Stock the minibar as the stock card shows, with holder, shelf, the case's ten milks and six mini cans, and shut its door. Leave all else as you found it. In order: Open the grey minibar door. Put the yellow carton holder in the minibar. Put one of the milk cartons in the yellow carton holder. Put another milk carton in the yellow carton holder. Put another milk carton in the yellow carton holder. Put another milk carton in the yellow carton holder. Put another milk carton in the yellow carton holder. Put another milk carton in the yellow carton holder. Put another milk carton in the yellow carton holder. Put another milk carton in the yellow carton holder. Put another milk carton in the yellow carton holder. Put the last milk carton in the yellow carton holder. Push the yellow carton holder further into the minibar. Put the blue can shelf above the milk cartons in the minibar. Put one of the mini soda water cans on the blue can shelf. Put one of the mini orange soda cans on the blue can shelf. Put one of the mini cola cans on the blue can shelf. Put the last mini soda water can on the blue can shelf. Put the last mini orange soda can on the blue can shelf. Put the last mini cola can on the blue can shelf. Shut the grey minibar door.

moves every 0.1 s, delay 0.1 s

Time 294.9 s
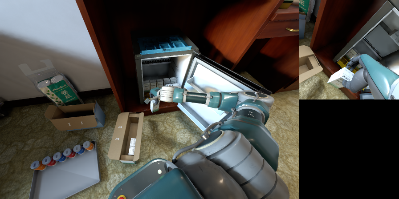C553 R508647364499600509468491594033t515521624i524569625m506569625r490543556l478542551e592584304 E468552

R516501544498512509500
R509502550498505511500
R504502556499502509500
R498502555500501506500
R494502551e468516519
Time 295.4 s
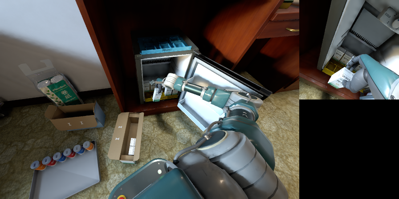C553 R514649391486599506486492599033t515521624i524569625m506569625r490543556l478542551e587588307 E468552

R493508541t504533489i498485496e468514518
R494514530e472513513
R496511515e483509507
R498503504
Ri498484495m500484493
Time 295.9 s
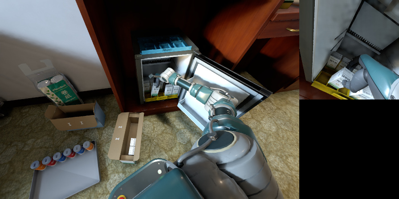C553 R512654407485599506487492599033t516521624i523569625m506569625r490543556l478542551e573595314 E468552

R499499499
R498498499t502534488
R491499498
R482500497500499501500t502536487
R478501497499499502500i499484495m499483493
